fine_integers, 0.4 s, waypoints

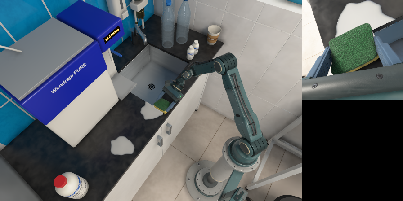R 478 -5 919, 20 74 -64, 97 -26 0, 78. Camera 148 461 1905, 35 -39 -85, -80 -60 -6
47799,-512,91936,-19490,-14998,-9090,7788

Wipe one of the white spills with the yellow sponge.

47763,6532,91764,-19493,-14986,-9055,7600
